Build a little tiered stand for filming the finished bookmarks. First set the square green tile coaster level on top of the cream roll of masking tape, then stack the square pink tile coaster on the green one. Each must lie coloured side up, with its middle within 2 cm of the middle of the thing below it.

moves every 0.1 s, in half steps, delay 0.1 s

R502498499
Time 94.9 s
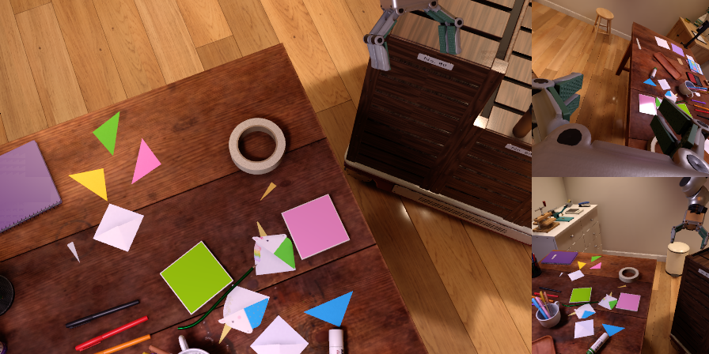C570 R557730383516560422405489472112

R491502492500502500500
R475510478500504500500
R453520460501512502500
R436528446502522501500
R423534437503530503500
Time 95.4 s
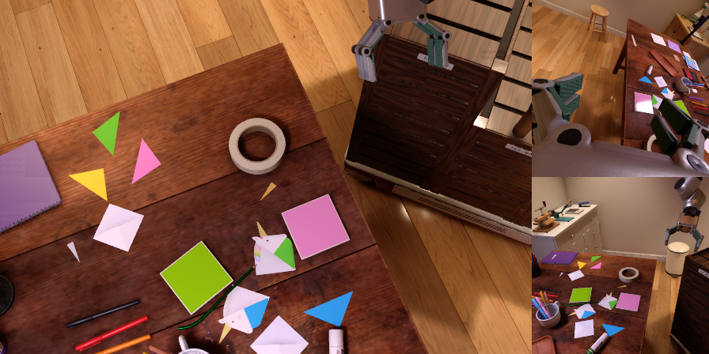C570 R550733378512561421403488477112

R415536433503536503500
R412538430503538503500
R412538430504540505500
R410538431504540505500
R410536431505540503500
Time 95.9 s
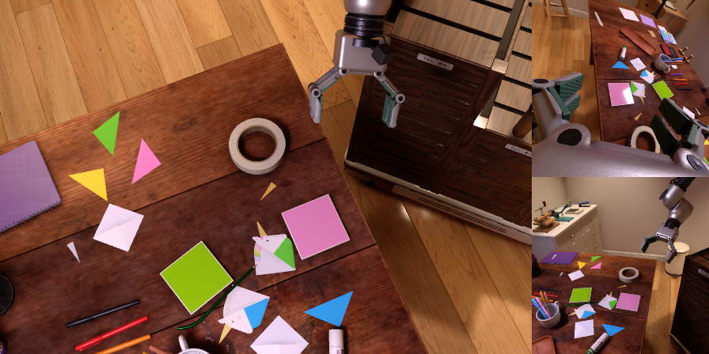C570 R529743360487563424401487506112

R410536431504538501500
R412536430504538501500
R410536431504538501500
R410536431504538499500
R410536429501536498500
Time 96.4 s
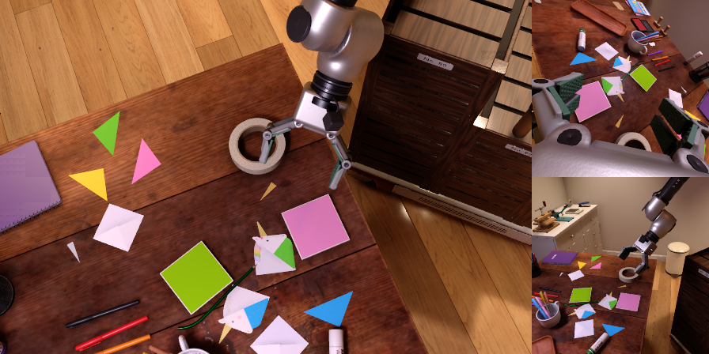C570 R506754343464566434408486536112

R408534429501536498500
R408534429501536496500
R408534429498536492500
R408538429497534490500
R410540431495534489500
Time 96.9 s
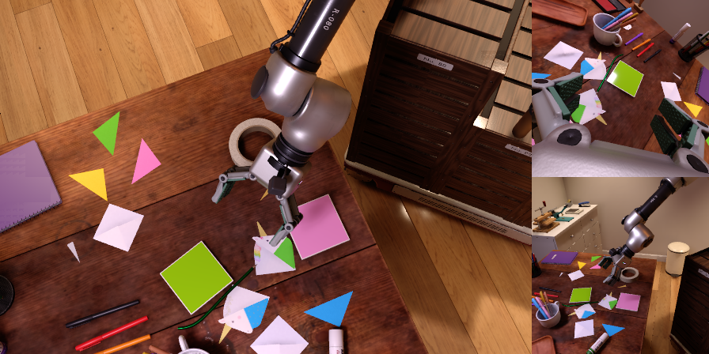C570 R484765325450569448423491563112

R416542435491530492500
R422540440490524495500
R437536450489516499500
R454528464490508503500
R473518479
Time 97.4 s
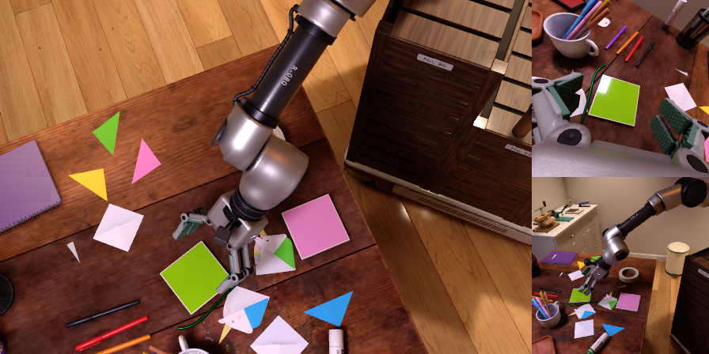C570 R465776310445570455437499577112

R484506490495500504500
hold
R500496500
hold
R502498499
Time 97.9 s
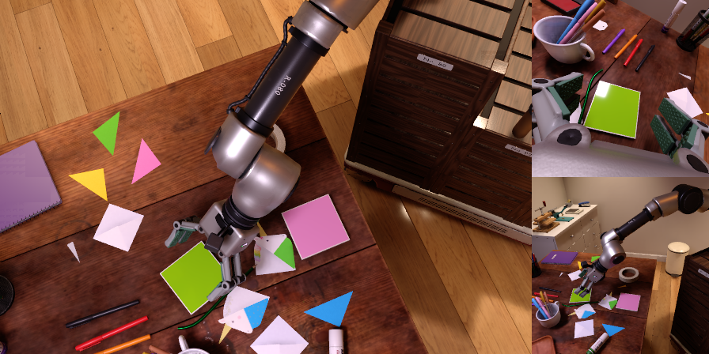C570 R462778308443568454437500578112

hold
hold
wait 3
R502492501
R505490503
hold
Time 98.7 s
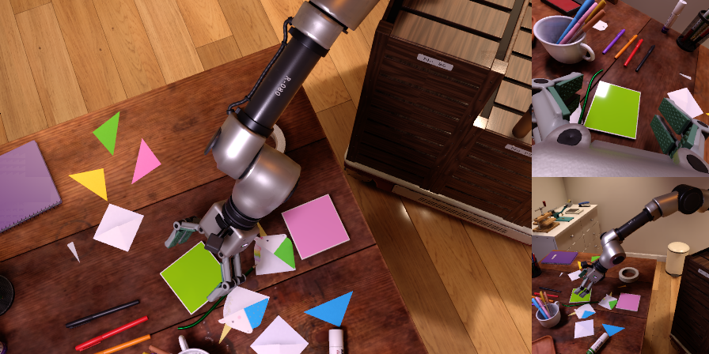C570 R462778308443568454437500578112

hold
hold
R499504498500502500460
R497512497500500500460
R495520497500500500460
R493518498
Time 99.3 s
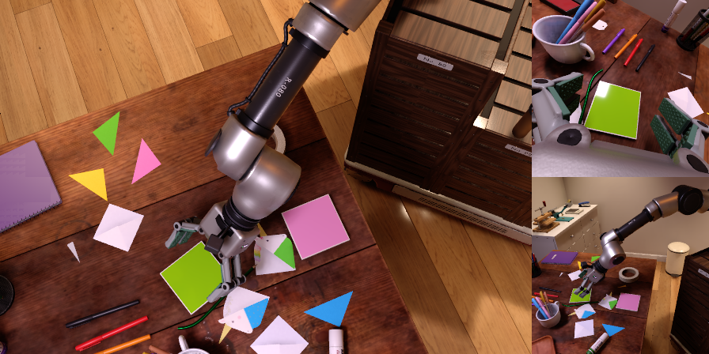C570 R462779307443568454437500578112

R493518496500500500460
R494518495501500502477
R495514497
R499512498
R500508500
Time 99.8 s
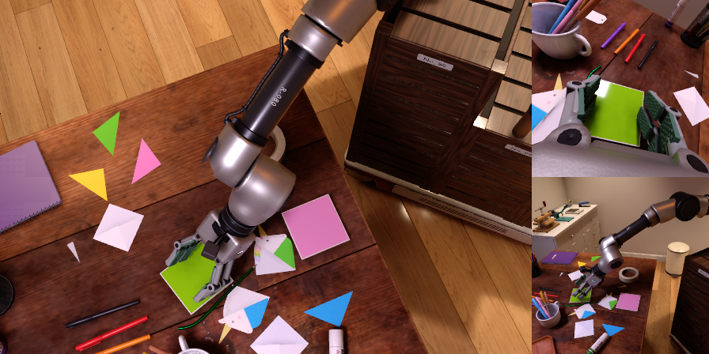C570 R460784306443568454437500578072

R501504502
R497502509
R489502518
R483502526
R483500526500500500540
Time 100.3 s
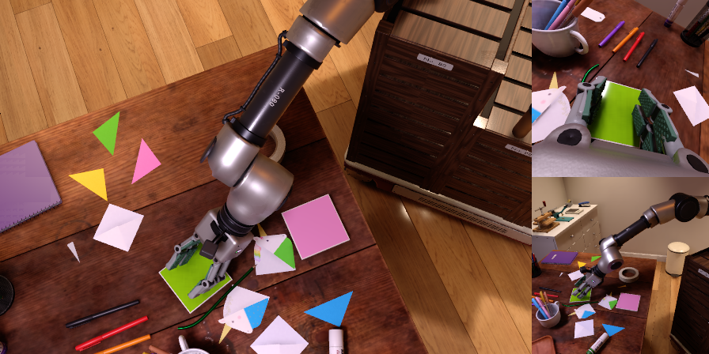C570 R458785308443568454437500578055

R489490520500500500540
R497476509500500500540
R509470503500500500540
R514474504500500500540
R514484504500500500538
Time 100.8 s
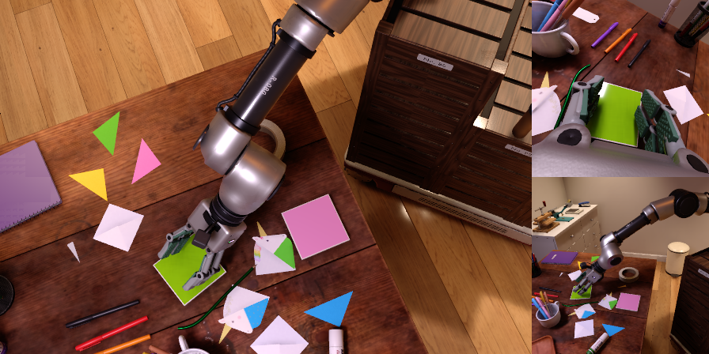C570 R456783311443568454437500578074

R509490502
hold
R504494501
hold
hold
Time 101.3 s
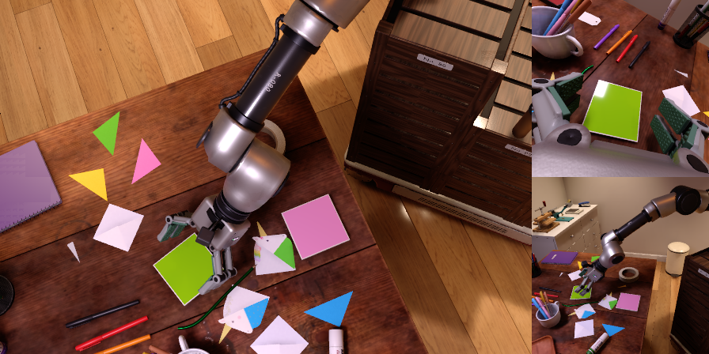C570 R458781311443568454437500578112

hold
R492506494
R482518489
R482530489
R489530493500500500500
